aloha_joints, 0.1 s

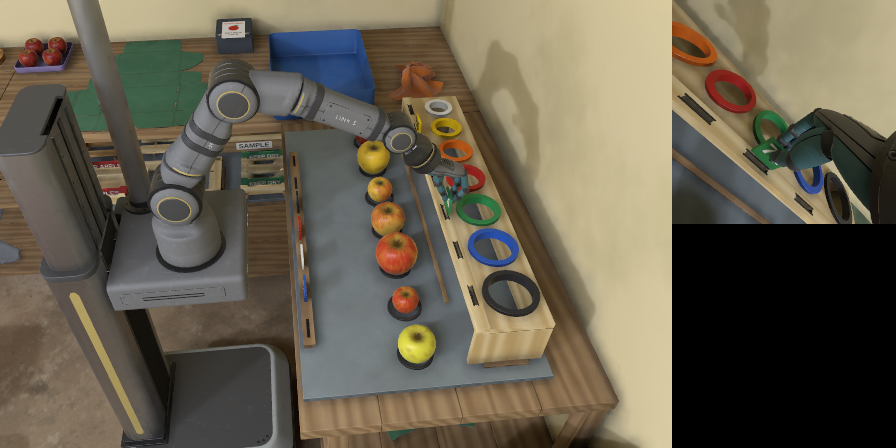R joints 3 24 2 92 -5 21 4, 615 -4 175, 9 -3 -100, 100 -2 9, 0, tips 13 33 105, 18 45 106, 4 46 105. Torso joints 512. Base. Camera 279 -925 1028, 7 71 -70, 99 -10 0
[0.044, 0.421, 0.028, 1.607, -0.090, 0.374, 0.063, 0.00, 0.013, 0.033, 0.105, 0.018, 0.045, 0.106, 0.004, 0.046, 0.105, 0.512, 0.000, 0.000, 0.000]

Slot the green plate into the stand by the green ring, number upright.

[-0.088, 0.402, -0.100, 1.683, -0.196, 0.276, 0.205, 0.00, 0.015, 0.045, 0.101, 0.017, 0.037, 0.103, 0.004, 0.042, 0.103, 0.512, 0.000, 0.000, 0.000]
